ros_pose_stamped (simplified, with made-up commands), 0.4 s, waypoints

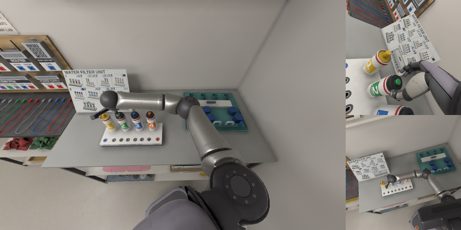R 604 13 199, 2 0 -100, 100 1 2, 48, tips 13 9 104, 20 69 105, 5 69 105, -8 34 55. Base. Head -31 52. Camera 116 -40 676, 53 -32 -78, -51 -86 0
pose: {position: {x: 0.6039, y: 0.0133, z: 0.1988}, orientation: {x: 0.705, y: 0.709, z: 0.005, w: 0.007}}
gripper: {position: 0.0477}
thumb: {thumb_x: 0.0125, thumb_y: 0.0091, thumb_z: 0.1044}
index: {index_x: 0.0202, index_y: 0.0694, index_z: 0.1050}
middle: {middle_x: 0.0053, middle_y: 0.0694, middle_z: 0.1052}
ring: {ring_x: -0.0082, ring_y: 0.0338, ring_z: 0.0551}
base: {forward: 0.0000, left: 0.0000, turn_left: 0.000}
head: {pan: -0.538, tilt: 0.901}

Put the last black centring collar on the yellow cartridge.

pose: {position: {x: 0.5863, y: -0.0391, z: 0.2384}, orientation: {x: 0.738, y: 0.675, z: 0.004, w: 0.007}}
gripper: {position: 0.0494}
thumb: {thumb_x: 0.0126, thumb_y: 0.0090, thumb_z: 0.1044}
index: {index_x: 0.0202, index_y: 0.0695, index_z: 0.1050}
middle: {middle_x: 0.0053, middle_y: 0.0694, middle_z: 0.1053}
ring: {ring_x: -0.0082, ring_y: 0.0337, ring_z: 0.0546}
